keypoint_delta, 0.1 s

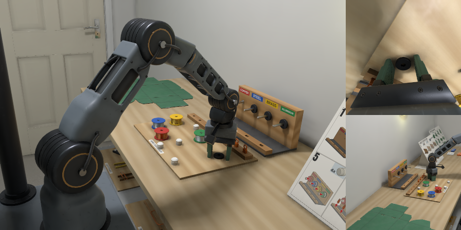R 159 494 918, 0 100 0, -97 0 26, 48. Base. Camera 1314, 1 37 93, 100 -2 0

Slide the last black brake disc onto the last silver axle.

R500503500462500510538500490
